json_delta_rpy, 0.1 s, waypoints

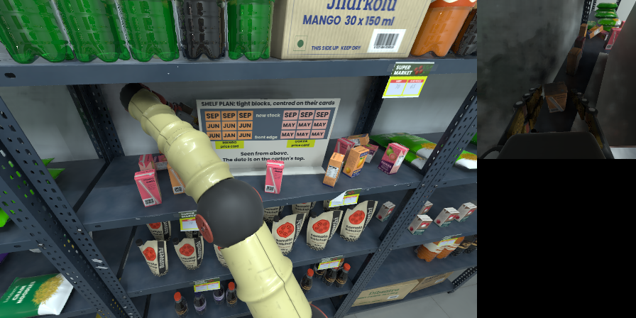R 723 151 89, 31 -74 -59, -92 -39 0, 63. Base. Head -10 32. Camera 67 179 396, 83 -15 -53, -17 -98 0

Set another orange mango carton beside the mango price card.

{"arm": {"position": {"x": -0.5, "y": 1.3, "z": 0.5}, "rotation": {"roll": -0.6, "pitch": -0.3, "yaw": 0.1}}, "base": {"forward": 0.0, "left": -0.1, "turn_left": 0.0}, "head": {"pan": -0.1, "tilt": 0.1}}
